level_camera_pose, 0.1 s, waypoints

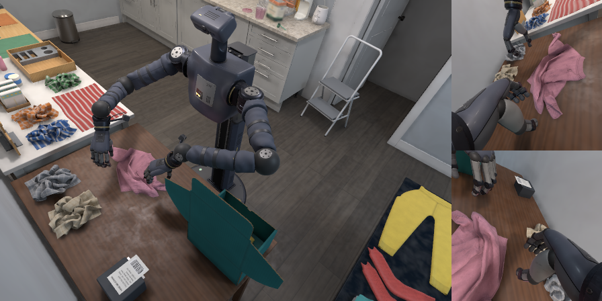R -417 930 809, 4 100 1, 5 0 -100, 46, tips 15 16 124, 21 77 125, 4 78 125, -13 78 122, -28 80 109. L -183 931 731, 0 100 6, 100 0 -4, 52, tips 15 -13 124, 21 -81 126, 4 -80 125, -12 -80 122, -28 -83 109. Base. Camera 1057, 8 71 70, 99 -11 0
R396732452504600501505500400046t500500500i500500500m500500500r500500500l500500500 L454733433500600506600500496052t500500500i500500500m500500500r500500500l500500500 B500500500

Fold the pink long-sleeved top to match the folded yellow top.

R396732452503600500506500400046i500499500
